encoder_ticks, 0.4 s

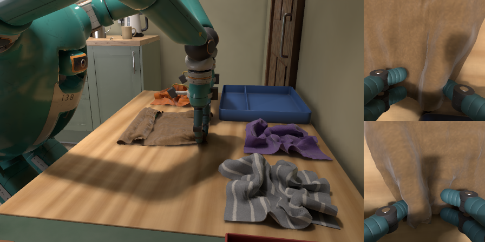R joints 132 49 -118 94 112 -54 -30, 538 -98 16, 1 6 -100, 0 100 6, 33, tips 0 -24 143, 12 25 145, -12 25 145. L joints 133 46 -118 92 114 -53 -29, 536 76 17, 0 -6 -100, 0 100 -6, 36, tips 0 26 143, 12 -27 145, -12 -27 145. Torso joints 368. Base. Camera 614 -861 318, -15 93 -32, 99 16 -1
3553,2608,710,3115,3322,1439,1705,33,0,-24,143,12,25,145,-12,25,145,3564,2567,706,3097,3340,1441,1719,36,0,26,143,12,-27,145,-12,-27,145,368,0,0,2048

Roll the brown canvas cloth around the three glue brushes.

3544,2610,719,3113,3327,1449,1700,34,0,-26,145,12,25,146,-12,25,146,3555,2566,714,3094,3344,1449,1716,30,0,22,144,12,-23,146,-12,-23,146,368,0,0,2048
